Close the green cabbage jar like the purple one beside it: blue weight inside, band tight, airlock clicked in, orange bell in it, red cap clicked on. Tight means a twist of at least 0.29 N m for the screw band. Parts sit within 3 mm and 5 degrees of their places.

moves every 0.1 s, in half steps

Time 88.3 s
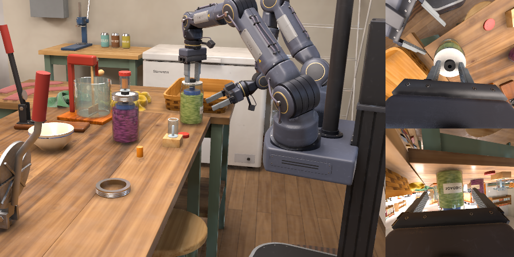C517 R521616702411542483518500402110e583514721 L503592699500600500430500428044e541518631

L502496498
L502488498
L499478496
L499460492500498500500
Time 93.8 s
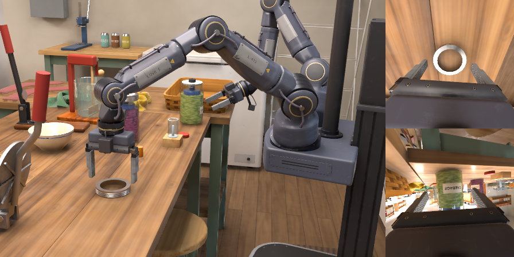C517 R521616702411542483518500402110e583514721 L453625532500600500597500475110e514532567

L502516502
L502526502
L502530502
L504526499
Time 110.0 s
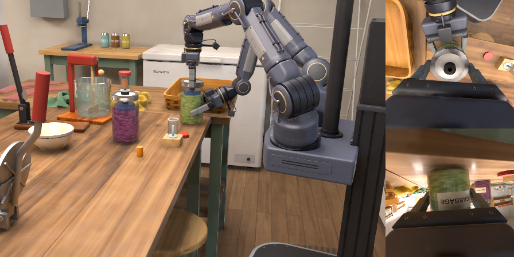C517 R501621698411542483519500402094e570521717 L504595699500600500487500401090e546518635

L500508498500602500500
L500508498500606500500
L500508498500608500500
L500508498500608500500
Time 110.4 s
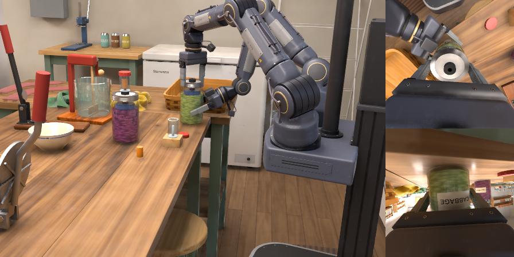C517 R501621698411542483518500402094e570521717 L504595699500600500422500437090e541519632

L502508498500610500500
L502508498498608500500
L502508498498608500500
L502508498498608500500
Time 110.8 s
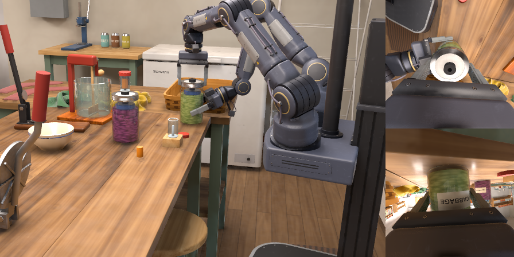C517 R501621698411542483518500402094e570521717 L504595699500600500400500510090e537520629

L502508498498610500500
L502508498498608500500
L502508498500610500500
L502508498500606500500
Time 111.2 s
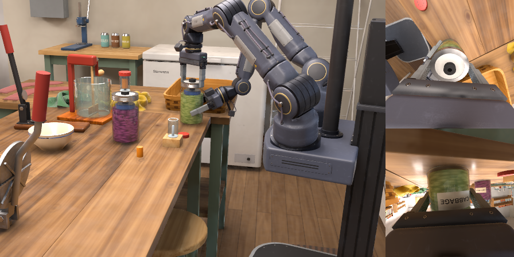C517 R501621698411542483518500402094e570521716 L503595699500600500435500576090e533522627

L502508498500608500500
L502508498500606500500
L502508498500586500500
L502508498500564500500
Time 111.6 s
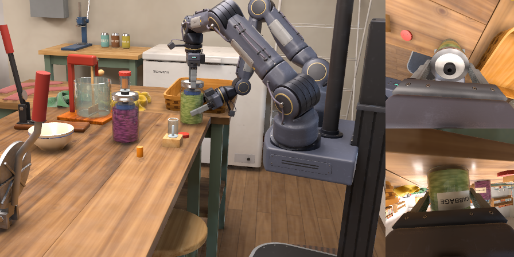C517 R501621698411542484518500402094e570521717 L503595699500600500495500600090e529524626

L502508498500536500500
L501506496498522500500
L503506495
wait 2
L503504495
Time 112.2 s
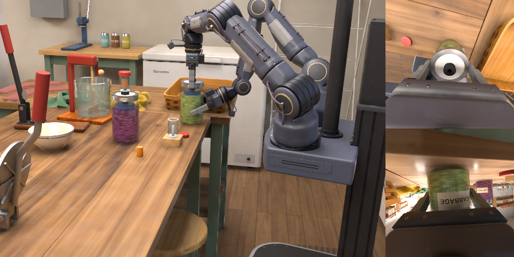C517 R501621698411542486516500401094e570520716 L503595699500600501504499600090e528525625

R502498498500494500517 L503500495498508500517
hold
hold
hold
hold
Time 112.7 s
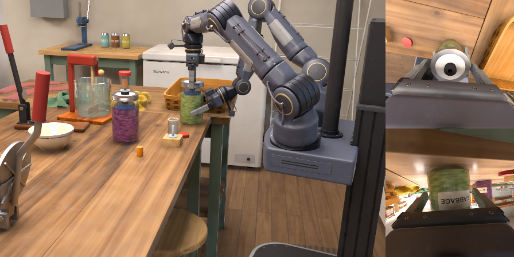C517 R501621699411542484517500402110e570520716 L503596699500600500506500600107e528525625

L502498500500504500500
hold
R508496499 L502490498
R518494501 L502480498
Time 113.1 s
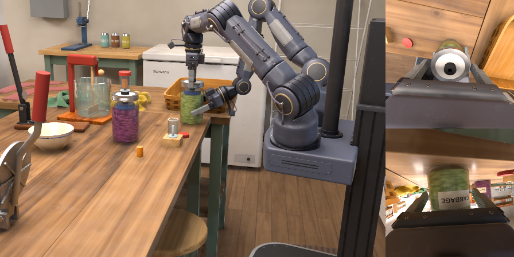C517 R502621699411542483518500402110e571520717 L503594699500600500507500600107e528525625

R535490505 L501464496
R548488507 L499454492500498500500
R560482509 L493448477500490500500
R564482509500500498500 L486456460500484500500
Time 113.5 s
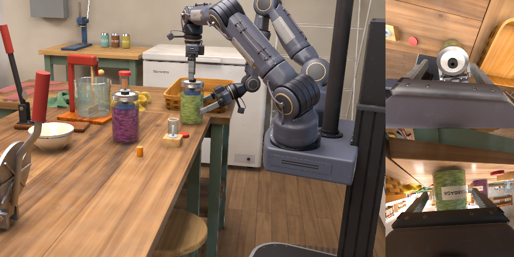C517 R512618701411543483518500402110e576517719 L502585696500600500503500600107e530522623

R561484503501500494500 L476470435500476500500
R552488496502500488500 L470484418500468500500
R540494486505500479500 L464494406500464500500
R529496476506498473460 L461498403500462500460
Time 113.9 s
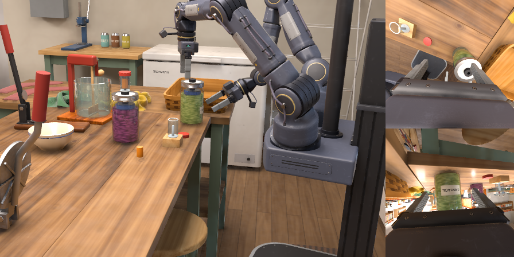C517 R522616699416553485518500402110e586510718 L495582679500600500480500598107e530516611

R518494457506500469460 L461498401500462500460
R513492437507500467460 L461498403500462500460
R510490418507500465500 L463498402500462500460
R507488408505500467460 L464500406500462500460
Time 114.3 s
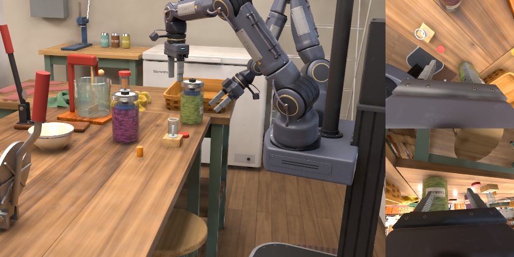C517 R524615686432572487518500402077e594502705 L487582659500600500453500588067e531511597

R504486404506500469474 L464498408500464500472
R506486404506500471500 L467498412500466500500
R505484398504498471500 L467500412500466500500
R507482394504498471500 L466504410498464500500
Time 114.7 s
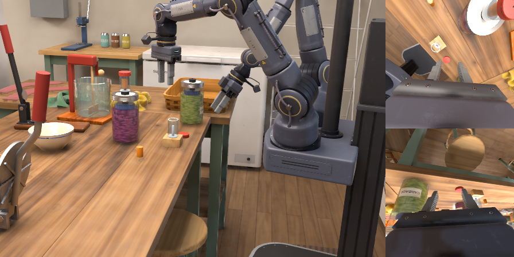C517 R525612668446584490518500402059e597497682 L481582642500600501435500576040e534508586

R506480390505500469500 L464514410498462500500
R506480390507500469500 L467528412500460500500
R498482401505498469500 L470544422500460500500
R487482413506498471500 L471558427500462500500
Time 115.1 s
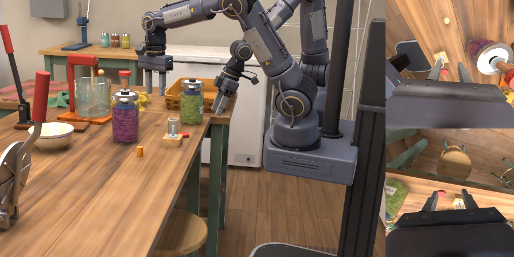C517 R525608644469595494518500402059e600498661 L472590622500600500414500551040e534508580

R465482428504500473500 L472570431498462500500
R446484447504500475500 L474570433498462502500
R422484467503500477500 L476572435500462502500
R408484477503500481500 L476572435500462500500
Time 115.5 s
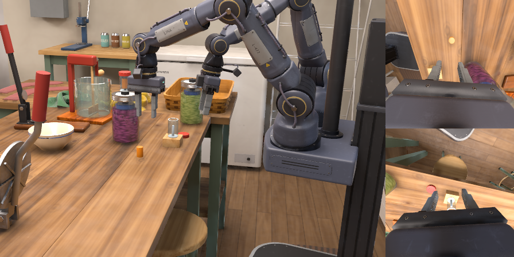C517 R511605633486599498518500402059e588505652 L466605608500600500403500526040e531512577

R403486484502500484500 L479568442500466500500
R405488484502498484500 L483562454500474500500
R415492488502498486500 L489552469500482500500
R434502490502500490500 L496542484498490502500
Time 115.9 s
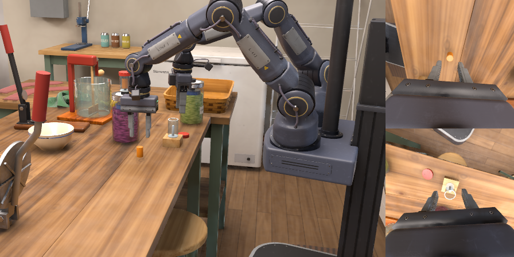C517 R492603630498600500519500402059e569519649 L463618599500600500400500508040e525516576

R457512494 L499528494498496502500
R477518497500500498500 L502516498
R492518499 L502508500500500500500
R498514500
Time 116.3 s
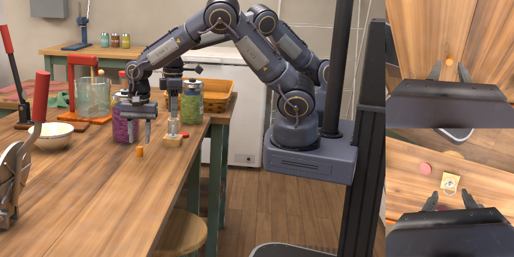C517 R488607630500600500518500402059e561527649 L463622598500600500400500507040e523518576

R502506500
hold
R502498500
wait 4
R505498503 L503498504
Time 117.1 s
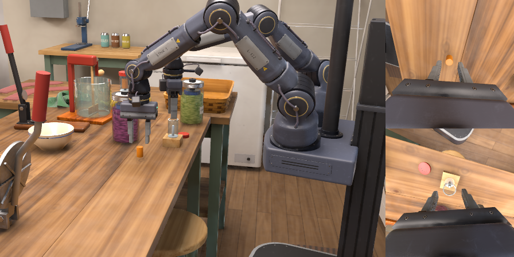C517 R488608629500600500518500402059e561528649 L463622598500600500400500507040e523518576

hold
hold
hold
R502508502 L504502501
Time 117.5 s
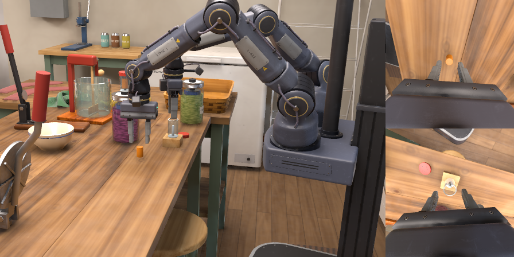C517 R488608630500600500518500402059e561527649 L463622599500600500400500507040e523518576

R505518503 L504510501
R505530503 L504518501
R504538501 L504520501
R504540501 L504516501
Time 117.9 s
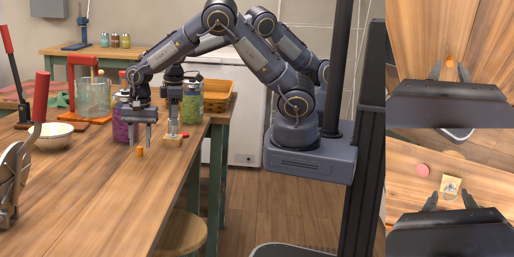C517 R488615630500600500518500402059e560529648 L463626599500600500400500507040e522519576

R504536501 L502510502
R504526501 L502504502
R502514502
R502506502
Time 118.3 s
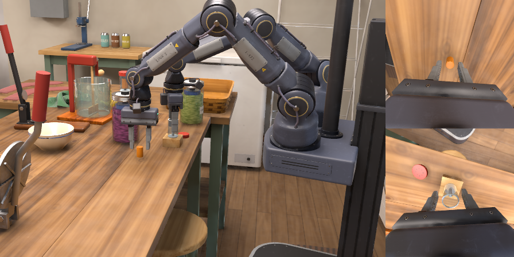C517 R488620630500600500518500402059e559531648 L463627599500600500400500507040e521520577

hold
hold
R502498502500500500497 L502498502500500500497
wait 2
R502498500500500500497 L502498500
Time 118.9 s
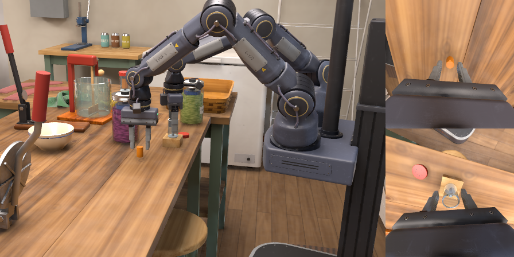C517 R488620630500600500518500402056e559531648 L463627599500600500400500507037e521520577

L502498500500500500497
R504498499500500500497
L502498502500500500497
R502498502500500502497
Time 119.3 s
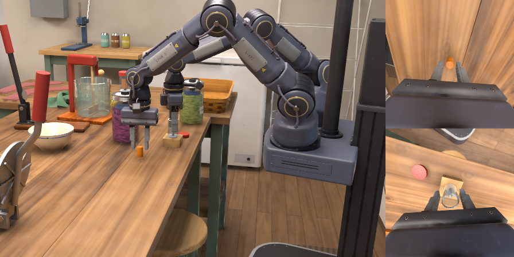C517 R488620630500600500518500402050e559531648 L463627599500600500400500507031e521520577

L502498502500500500497
R502498502500500500497
L502498500500500502497
R502500502500500500497
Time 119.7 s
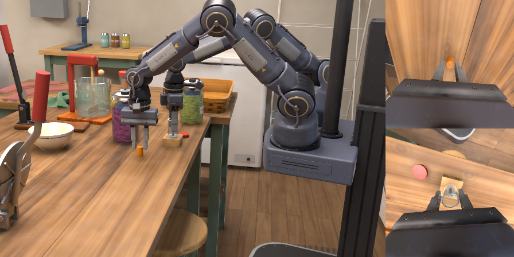C517 R488620630500600500518500402044e559531648 L463627599500600500400500507025e521520577

Re501504494 L502496500500500500497
R502498502500500500497
R502498500 L502498502500500500497
R502498500498500500497
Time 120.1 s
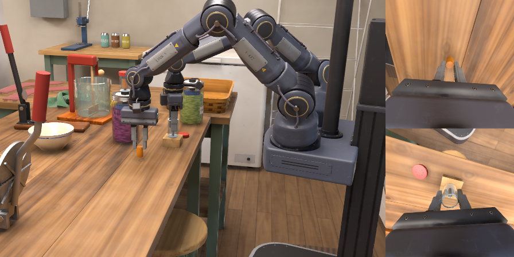C517 R488620630500600500518500402038e559531647 L463627599500600500400500507020e521520576

L502500502500500500497
R502498502500500500497
hold
hold
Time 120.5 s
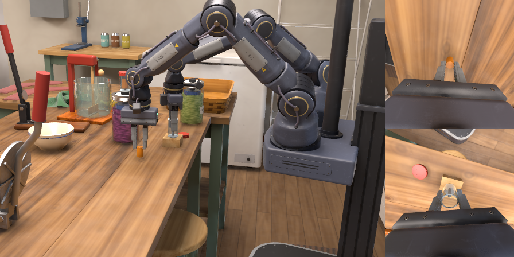C517 R488620630500600500518500402036e559531647 L463627599500600500400500507020e521520576

R502492502 L504492501
R504484501 L504482501
R504470501 L507464505500498500500e515484508
R507458505 L512448510e524476509
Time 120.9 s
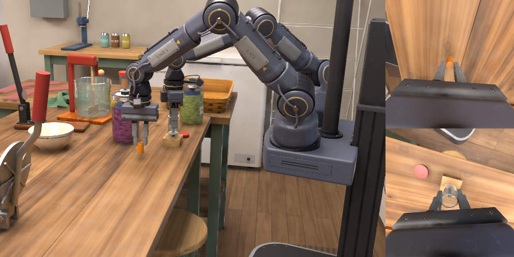C517 R488616630500600500518500402036e560530647 L464622600500600500400500506020e523518577

R512446514500502500500 L519430517498494500500e533468503
R522440527500504500500 L526418522498492500500e540464498
R533440546500506500500 L530408528500490500500e546462499
R539440561500506500500 L535402531500488500500
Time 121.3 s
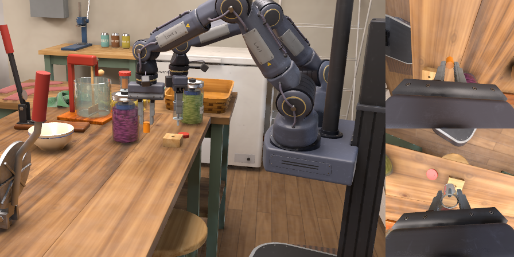C517 R493604637500600500515500401036e565522651 L469605604500600500400500501020e532511577

R543442574500508500500 L538400535500488500500
R544442578500508500500 L538402535500488500500
R544444580500508500500 L537404533500488500500
R545442582500510500500 L538402535500488500500
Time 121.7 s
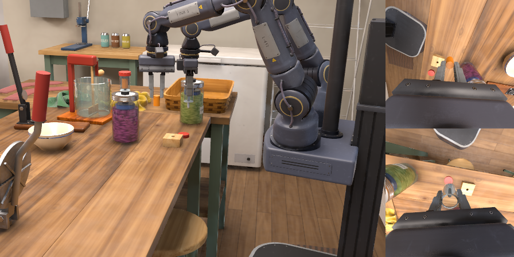C517 R502593654500600500510500400036e575510660 L476584611500600500400500492020e542504576

R547442582500510500500e548460539 L538402535500488500500
R545444582500508500500 L537406533500488500500
R539444583502508500500 L533416530500490500500
R527446585502510500500 L528430524500492498500
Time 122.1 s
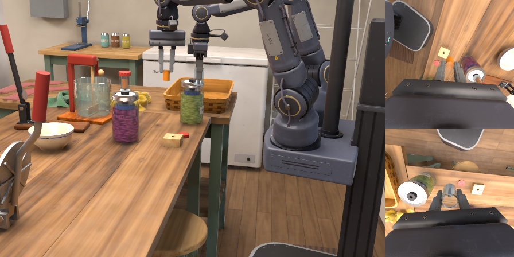C517 R510581671500600500503500400036e585502669 L483566618499600500401499484020e549501576

R510448583500510498500 L521450517500494498500
R496448583500508498500 L514468512500496500500
R482450584502508500500 L507484507
R473456579502508500500
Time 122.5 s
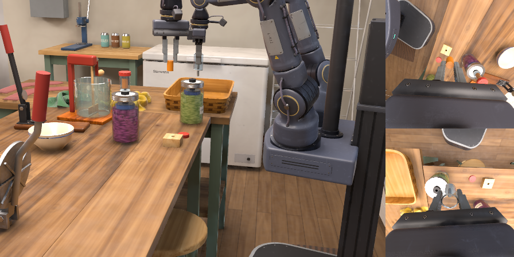C517 R508570688500600500496500400036e586501677 L485560620500600500402500481020e550500576

R474468569500508500500
R480484556500506500500 L502500500
R487498536
R493508519500502502500
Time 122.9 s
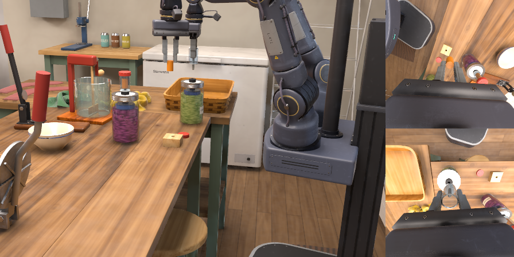C517 R504568699500600500493500400036e580503681 L485560620500600500402500481020e550500576

R497512507
R503510504
hold
R502500500
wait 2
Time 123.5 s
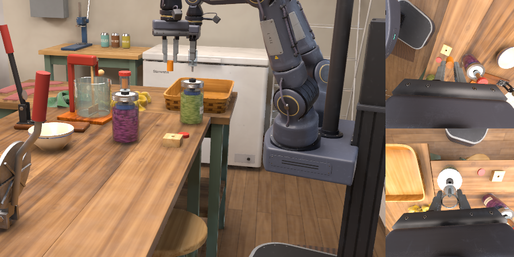C517 R503570699500600500492500400036e580504682 L485560620500600500402500481020e550500576

hold
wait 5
R504506501500500500490
R504514501500500500490e495504493
R504524501500500500490
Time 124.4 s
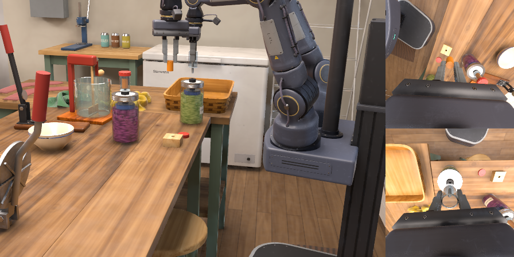C517 R504572699500600500492500400035e580504681 L485560620500600500402500481020e550500576

R504530499
R504528499
R504524499
R502516500
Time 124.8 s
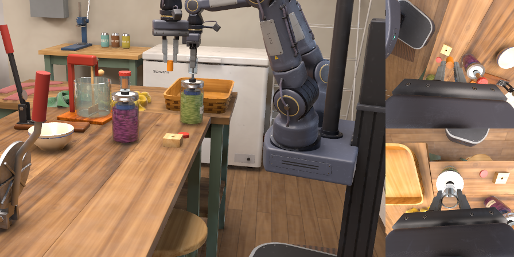C517 R504578699500600500492500400035e579504681 L485560620500600500402500481020e550500576

R502510500
hold
hold
hold
R502504500
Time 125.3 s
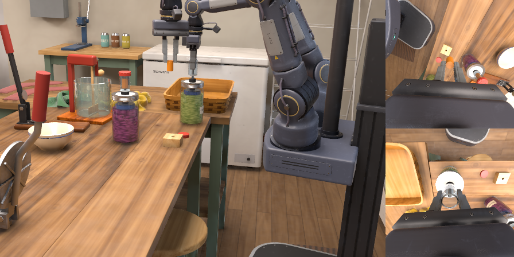C517 R504579699500600500492500400035e579504681 L485560620500600500402500481020e550500576

R502512500
R502522500
R502526502
R502524502
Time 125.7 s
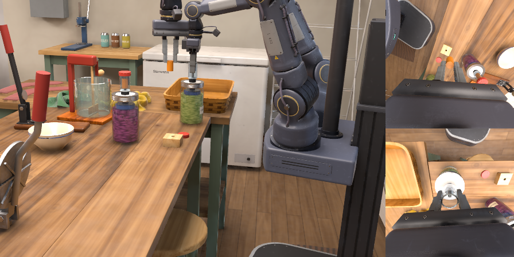C517 R504582699500600500492500400035e578505681 L485560620500600500402500481020e550500576

R502524502
R502528502
R502532502
hold
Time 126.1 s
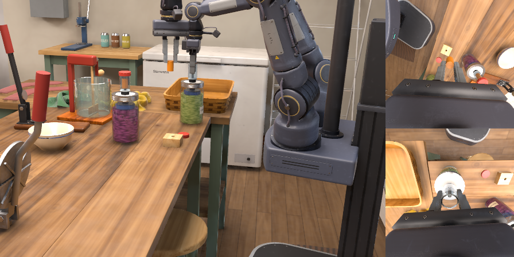C517 R504583699499600500492500400035e578505681 L485560620500600500402500481020e550500576

R504530501
hold
hold
R504516501
R504504501
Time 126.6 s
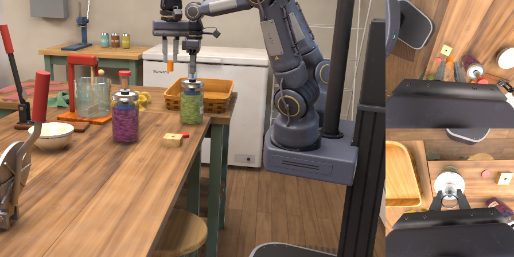C517 R504583699499600500492500400035e578505681 L485560620500600500402500481020e550500576

R504498501
R504494501
hold
hold
hold
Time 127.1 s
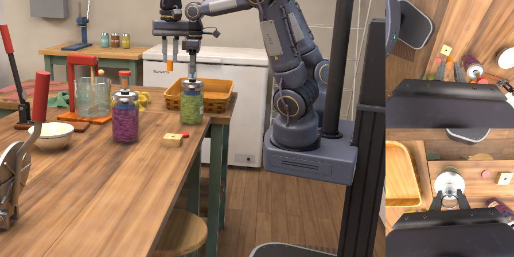C517 R504583699499600500493500400035e579505681 L485560620500600500402500481020e550500576

hold
R504496501500500498508
R504498501500500498519
hold
hold
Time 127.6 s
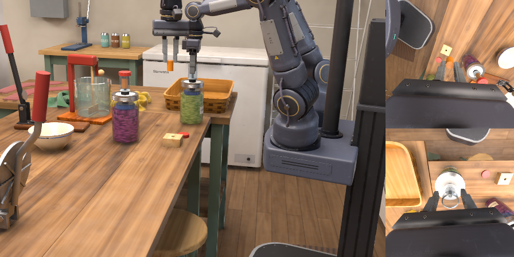C517 R504582699499600500493500400054e579505681 L485560620500600500402500481020e551500576

R502502500
R502500500 L502500502
R502492500 L506498513500498500500
R502482500 L508498527
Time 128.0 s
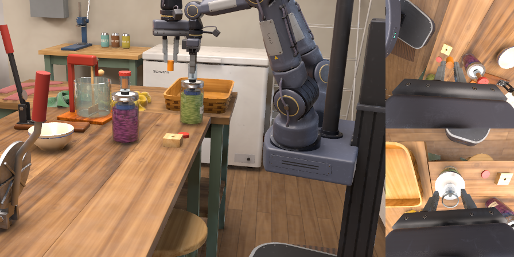C517 R504582699500600500493500400054e578505681 L486560622500600500402500481020e550500576

R502470500 L514496551500496500500
R504456499 L519496572500492500500
R508442503500502500500 L526496591500492500500
R515434508 L527494603500490500500
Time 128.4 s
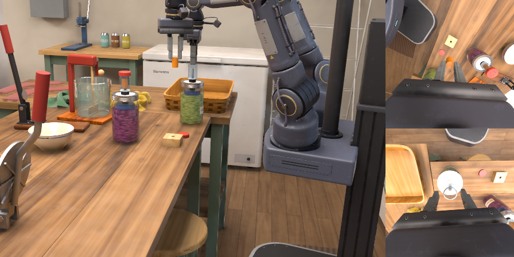C517 R504574699500600500492500400054e580504682 L489560635500600500403500476020e547501583

R529434516500504500500e523488503 L529494611500490500500
R542438526500506500500e533482507 L529496613500490500500
R558448534500510500500 L528496609500490502500
R573454544500512500500 L529494613502490502500
